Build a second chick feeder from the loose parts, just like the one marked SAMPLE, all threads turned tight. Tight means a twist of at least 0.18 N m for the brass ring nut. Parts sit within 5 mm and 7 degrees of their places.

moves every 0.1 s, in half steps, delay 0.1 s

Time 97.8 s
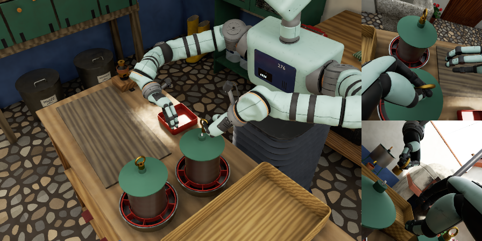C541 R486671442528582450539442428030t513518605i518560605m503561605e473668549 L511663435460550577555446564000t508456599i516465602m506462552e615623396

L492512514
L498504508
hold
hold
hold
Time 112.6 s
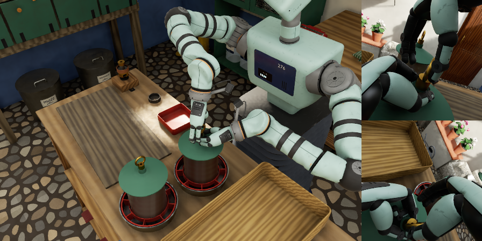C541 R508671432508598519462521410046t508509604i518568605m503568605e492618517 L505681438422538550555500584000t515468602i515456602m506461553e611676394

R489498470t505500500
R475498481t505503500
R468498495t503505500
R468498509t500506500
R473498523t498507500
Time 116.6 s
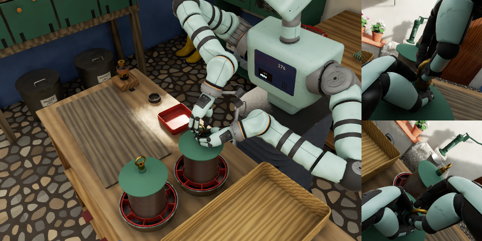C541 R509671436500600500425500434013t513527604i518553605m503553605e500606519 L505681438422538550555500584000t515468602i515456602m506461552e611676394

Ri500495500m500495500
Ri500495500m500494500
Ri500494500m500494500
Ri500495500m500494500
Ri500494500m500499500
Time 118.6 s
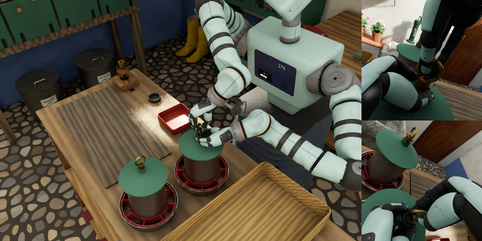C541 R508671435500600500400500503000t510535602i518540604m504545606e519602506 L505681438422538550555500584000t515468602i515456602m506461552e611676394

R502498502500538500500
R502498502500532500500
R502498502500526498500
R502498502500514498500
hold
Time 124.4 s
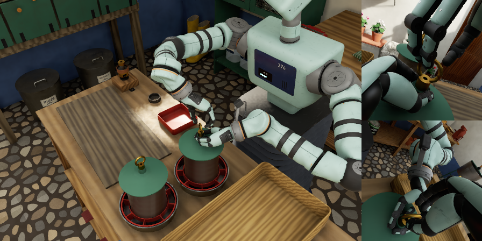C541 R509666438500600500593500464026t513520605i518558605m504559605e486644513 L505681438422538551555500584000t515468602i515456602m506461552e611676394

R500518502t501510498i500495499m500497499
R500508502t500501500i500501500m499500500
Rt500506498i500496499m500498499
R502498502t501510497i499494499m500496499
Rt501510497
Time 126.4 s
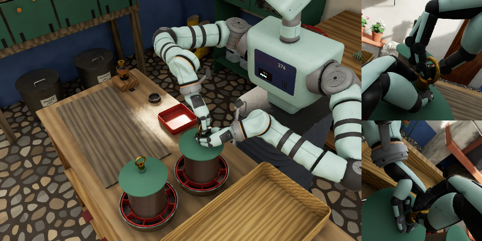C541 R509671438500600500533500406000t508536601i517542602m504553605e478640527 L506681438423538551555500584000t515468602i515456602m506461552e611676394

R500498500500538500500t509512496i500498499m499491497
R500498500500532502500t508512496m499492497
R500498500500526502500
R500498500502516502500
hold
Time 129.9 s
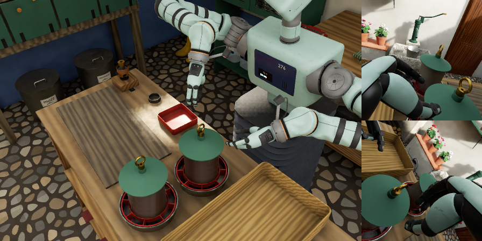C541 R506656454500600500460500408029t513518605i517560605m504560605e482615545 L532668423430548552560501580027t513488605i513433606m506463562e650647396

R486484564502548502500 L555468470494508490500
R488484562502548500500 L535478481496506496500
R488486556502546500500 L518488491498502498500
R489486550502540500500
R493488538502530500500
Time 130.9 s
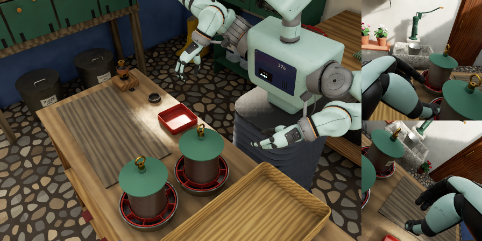C541 R500650478499600500412500452029t513518605i517560605m504560605e491601558 L549661414438557554565500576027t513488605i513433606m506463562e664626410

hold
hold
R502498502
R504498502 L500498504
hold
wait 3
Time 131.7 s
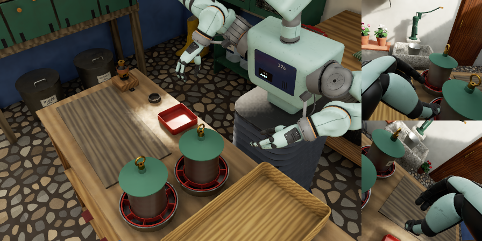C541 R501650478499600501412500452029t513518605i517560605m504560605e491601558 L548661415438557554565500576027t513488605i513433606m506463562e664626410

hold
hold
hold
hold
hold
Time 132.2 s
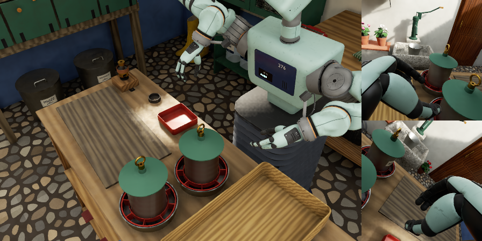C541 R501650478499600501412500452029t513518605i517560605m504560605e491601558 L548661415438557554565500576027t513488605i513433606m506463562e664626410

done
